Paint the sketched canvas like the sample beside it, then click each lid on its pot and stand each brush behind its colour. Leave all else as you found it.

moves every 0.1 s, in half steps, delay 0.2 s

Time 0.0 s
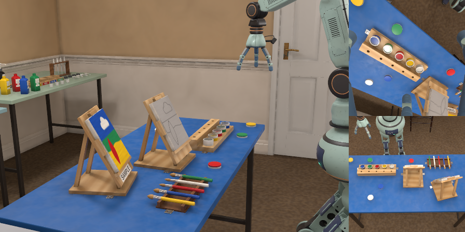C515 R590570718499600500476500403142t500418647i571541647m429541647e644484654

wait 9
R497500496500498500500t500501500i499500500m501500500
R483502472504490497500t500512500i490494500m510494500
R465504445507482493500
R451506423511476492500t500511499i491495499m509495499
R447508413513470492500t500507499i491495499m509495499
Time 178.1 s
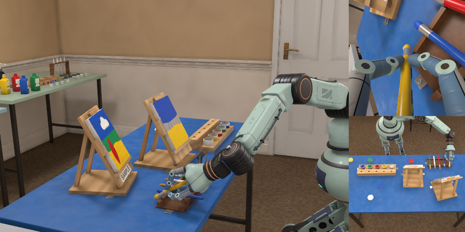C515 R495643544423554533550584479006t500488645i510504645m491504645e595571581

R500500500
hold
R500502500498500498500t501519488i485487488m509490493
R500504500498500496500t501515492i490489492m504494497
R500508500498500492500t501511494i493492495m502496498
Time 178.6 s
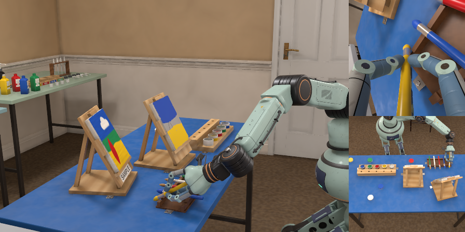C515 R494644544423554533550584479006t500488645i510504645m491504645e595571581

R500508500498498490500t501508496i495494496m502498499
R500510500496498490500t500507497i496497498m501500500
R500512500496498490500t500506498i497498499m501501500
R500510500496500490500t500505498i497499498
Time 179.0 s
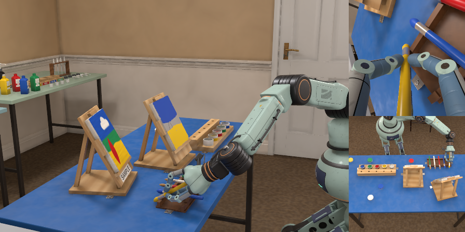C515 R494644544425558532554581478008t500486646i511504645m490503645e595571582

R502508500496500490500t500503499i497498498m501500499
R502508500496498490500t500502499i497499498
R500506500496498490500t500501500i497499499
R500506502498498490500i499499499m502500499
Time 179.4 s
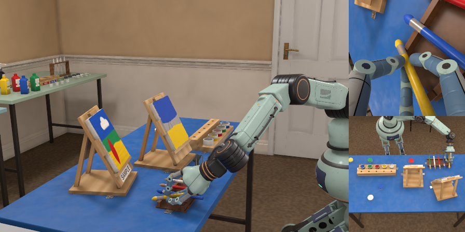C515 R495647544429564529559577475009t500489645i512506646m489505647e594571582

R500508500498498492500t500499500i500499500m501500500
R500506500498500494500t500497500i502501500m499501500
R500502500498500496500t500495500i503502500m497502500
Rt500490501i507505500m491505500
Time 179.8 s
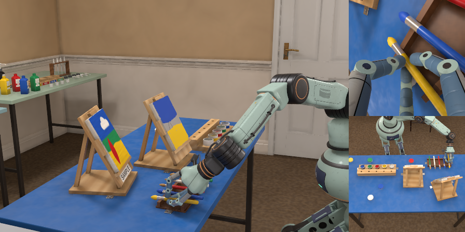C515 R495648544433569527564572475010t500489645i514506646m488506647e593570584

R500500500t500491501i506505500m493505500
Ri504504500
Ri501502500
hold
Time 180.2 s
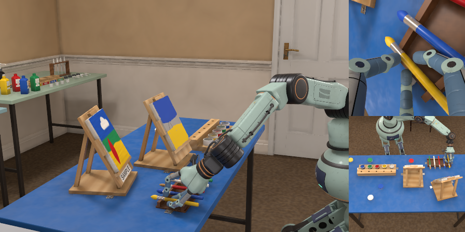C515 R495649544434571526566571474025t500480646i519509646m482510647e593570584

R500490500i500501500
R500472500
R506460506t500501500i498499499m503498499
R517460517502500498500t500504499i494496498m507496497
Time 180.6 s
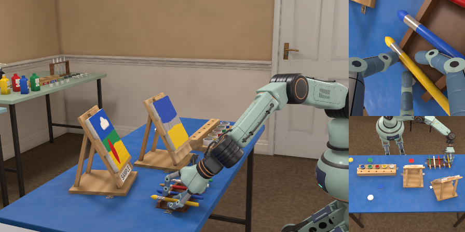C515 R495648544434571526566571474029t500478646i520511646m480511647e593570584

R529464537506500496500t500501500i499499500m502499499
R540470561508500496500t500503499i495497498m505497498
R545478577506500498500t500500501i501501501m499501501
R545482585506500500500t500503499i496498499m503498499
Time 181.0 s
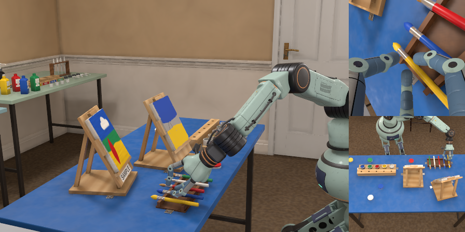C515 R499640548435571527567570475022t500480646i516509645m484509645e595560587

R543490587t500498501i503502502m497502502
R541498589500500502500t500502499i498499499m502499499
R541508589496500502500t500499501i502501501m497502501
R541516587494502500500m498501501
